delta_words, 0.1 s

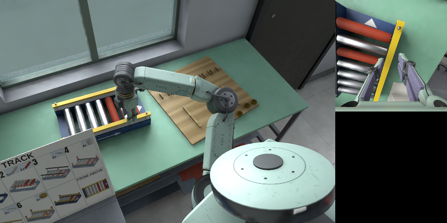R -110 965 661, 0 100 0, 64 0 -76, 37. Base. Camera 1083, 4 81 58, 100 -5 0

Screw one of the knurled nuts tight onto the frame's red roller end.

R right 18 up 2 away 4 ccw 10 B500500500
